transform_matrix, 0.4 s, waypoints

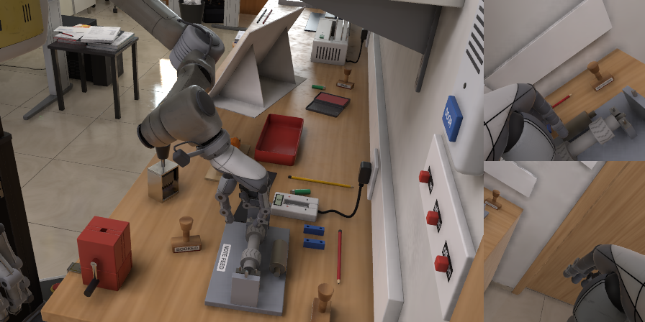R 525 -424 230, 0 0 -100, 100 0 0, 104, tips 9 -10 133, 25 112 135, 7 113 135, -11 113 131. L 687 -4 108, 0 0 -100, -95 -31 0, 21, tips 14 -25 134, 16 -76 135, 6 -47 81, -11 -43 71. Base. Camera 988 -705 690, -35 79 -51, 90 44 6
right matrix: 0.000 1.000 -0.002 0.525 1.000 0.000 0.001 -0.424 0.001 -0.002 -1.000 0.230; gripper: 0.104; thumb: 0.009 -0.010 0.133; index: 0.025 0.112 0.135; middle: 0.007 0.113 0.135; ring: -0.011 0.113 0.131
left matrix: 0.310 -0.951 0.003 0.687 -0.951 -0.310 0.002 -0.004 -0.001 -0.004 -1.000 0.108; gripper: 0.021; thumb: 0.014 -0.025 0.134; index: 0.016 -0.076 0.135; middle: 0.006 -0.047 0.081; ring: -0.011 -0.043 0.071
base: 0.000 0.000 0.000

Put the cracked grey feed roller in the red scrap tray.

right matrix: 0.000 1.000 -0.002 0.525 1.000 0.000 0.002 -0.424 0.002 -0.002 -1.000 0.230
left matrix: 0.310 -0.951 0.003 0.709 -0.951 -0.310 0.002 -0.005 -0.001 -0.003 -1.000 0.080; middle: 0.007 -0.047 0.080; ring: -0.011 -0.044 0.071
